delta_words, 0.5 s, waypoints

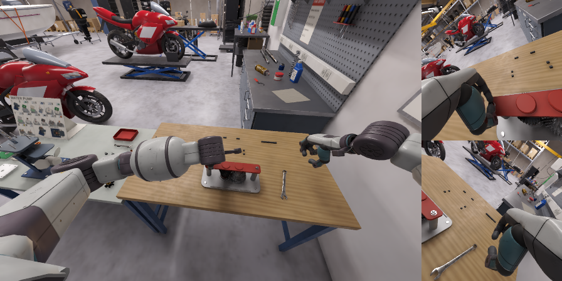R 426 490 386, 1 100 0, -14 0 99, 8, tips 24 38 133, 26 78 135, 9 54 93. L -13 556 415, 0 100 1, 31 1 -95, 1, tips 24 -40 134, 28 -69 136, 9 -55 93. Base. Camera 670, 0 70 72, 100 0 0

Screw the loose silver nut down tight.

R right 1 open 1t500500500i500500500m500500499 L right 2 away 1 cw 32 close 1t501494498i501503498m500500494 B500500500
